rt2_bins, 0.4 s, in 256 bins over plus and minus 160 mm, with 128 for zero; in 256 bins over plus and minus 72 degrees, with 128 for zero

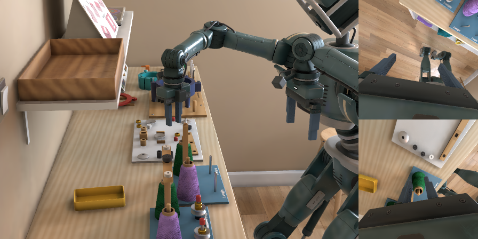R 527 -160 173, 0 0 -100, -89 -47 -1, 31. L 307 286 301, 0 0 -100, 0 -100 0, 110. Base. Camera 962 1451 830, -25 -90 -36, -96 27 0

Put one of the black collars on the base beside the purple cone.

0 126 91 71 128 128 147 183 128 128 128 128 128 128 0 128 128 128
